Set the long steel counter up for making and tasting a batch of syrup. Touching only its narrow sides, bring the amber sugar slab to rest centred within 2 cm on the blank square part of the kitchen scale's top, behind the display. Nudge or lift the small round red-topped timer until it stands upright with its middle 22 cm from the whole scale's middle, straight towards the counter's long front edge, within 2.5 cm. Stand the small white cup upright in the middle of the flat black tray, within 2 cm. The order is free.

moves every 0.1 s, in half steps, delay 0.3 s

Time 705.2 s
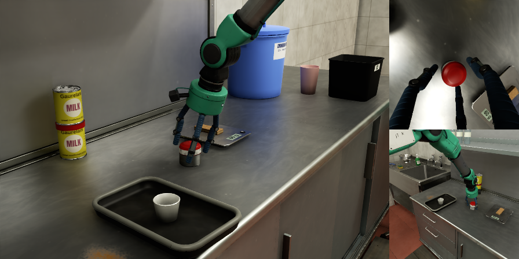C519 R495610536473595517420468550074e594453472

hold
R501488498500500500494
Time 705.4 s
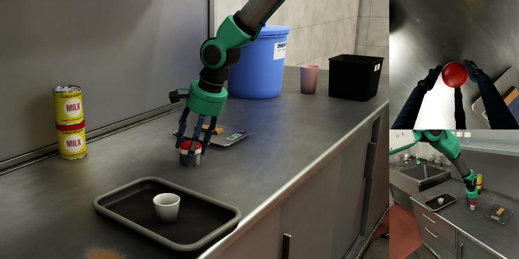C519 R495610536473595517420468550065e594453472

R501474498
R500460500
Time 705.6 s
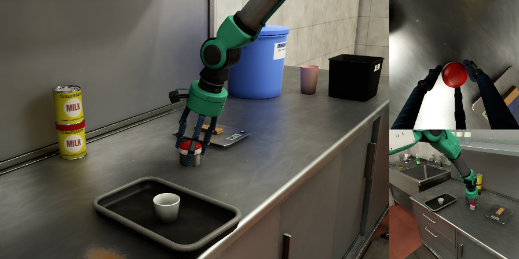C519 R495610536473595517420468551065e594453472

R500456500
R500462500
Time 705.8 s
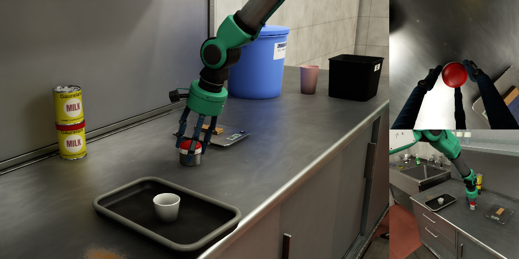C519 R495609535473595517420468551065e595453472

R502470501
R502486501
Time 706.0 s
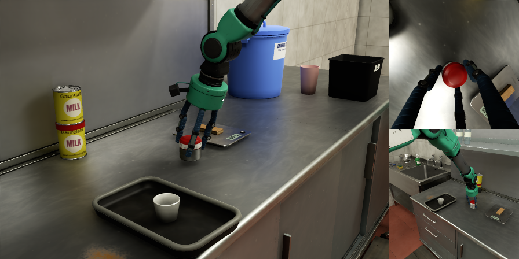C519 R495605535473595517420468551065e596450471

hold
hold
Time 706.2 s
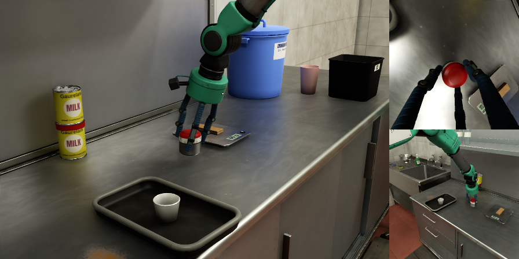C519 R495600535473595517420468551065e597447470

hold
R517498507500502500500
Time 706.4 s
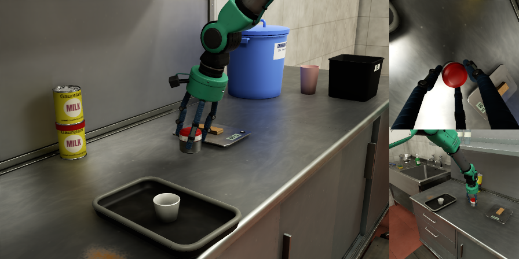C519 R495600535473595517420468551065e597447470

R536500514500504500500
R558500523500506500500
R573500529500508500500
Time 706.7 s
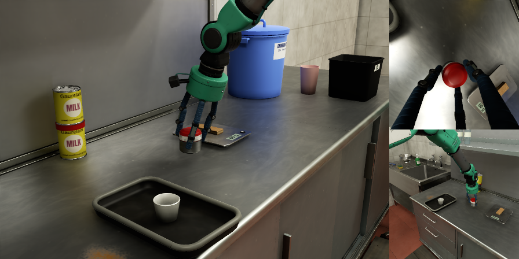C519 R495600535473595517420468551065e597447470

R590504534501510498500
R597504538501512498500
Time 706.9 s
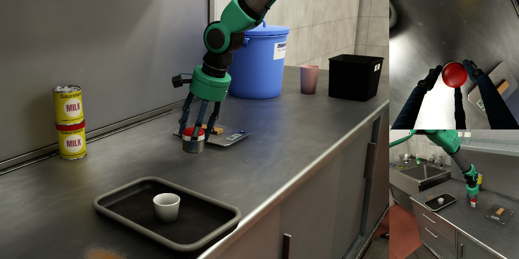C519 R499600537473595517421468552065e599446471

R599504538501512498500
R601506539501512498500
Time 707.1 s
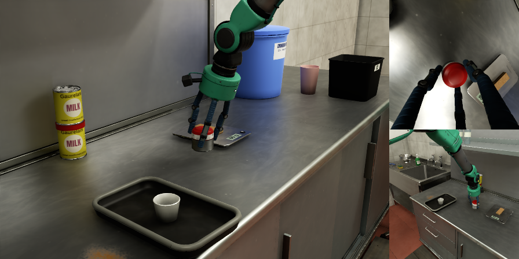C519 R506600540473595518422468554065e603443472

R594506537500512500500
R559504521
